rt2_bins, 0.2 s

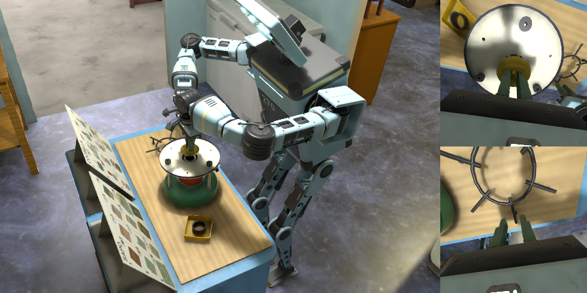R 394 -257 83, 0 0 -100, 0 -100 0, 28. L 481 0 239, 0 0 -100, 2 -100 0, 14. Base. Camera 937 1118 1247, -36 -68 -64, -89 45 2

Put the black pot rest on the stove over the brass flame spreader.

0 128 127 127 128 128 128 191 128 128 127 128 128 128 255 128 128 128
